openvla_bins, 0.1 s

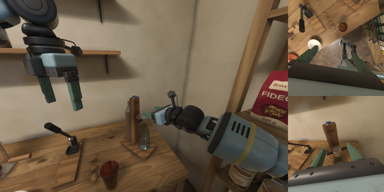R 37 76 519, -57 -1 82, 79 -26 55, 68. L -223 15 283, 0 94 33, 91 14 -38, 110. Camera 548, 0 -94 -34

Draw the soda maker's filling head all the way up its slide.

128 138 131 128 128 128 158 128 137 132 128 128 128 255
